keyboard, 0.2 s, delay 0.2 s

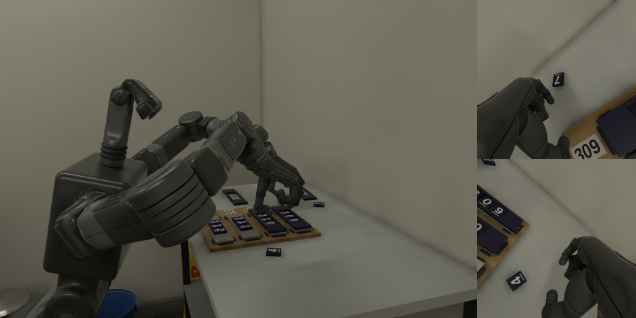R 85 285 820, 0 100 -1, 96 0 29, 27, tips 16 17 107, 16 75 108, 7 44 74, -10 41 66, -21 39 59. L 152 355 1203, -1 100 1, -97 0 -22, 37, tips 15 -11 113, 15 -83 115, 6 -43 74, -10 -40 66, -21 -39 59. Base. Camera 404, -1 19 98, 100 3 0

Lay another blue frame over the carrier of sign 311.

L> d25 f3 w51 e1
